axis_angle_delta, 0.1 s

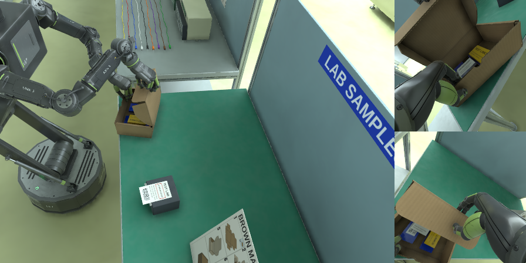R 590 -28 233, -11 0 -99, 99 -2 -11, 30, tips 15 29 122, 23 74 125, 6 74 123, -10 40 63, -21 39 57. L 467 69 51, 21 -6 -98, -94 27 -22, 0, tips 18 -36 122, 23 -49 125, 6 -45 121, -10 -42 56, -22 -41 51. Base. Camera 795 -986 1117, 3 64 -77, 99 6 10

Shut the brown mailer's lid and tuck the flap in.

right position: -0.3 -0.1 -0.7; rotation: 0.00 -1.00 0.00 4.3; gripper: 0.0; thumb: 0.2 2.1 -0.7; index: -0.1 -1.3 -0.2; middle: 0.0 -1.1 -0.2; ring: 0.0 0.0 -0.3; little: 0.1 0.1 -0.2
left position: -0.1 0.1 -1.8; rotation: 0.54 0.82 0.19 1.2; thumb: 0.3 -3.8 -2.1; index: -0.7 2.1 -1.2; middle: -0.2 1.4 -0.9; ring: 0.0 0.0 0.1; little: 0.1 0.1 0.1
base: 0.0 0.0 0.0
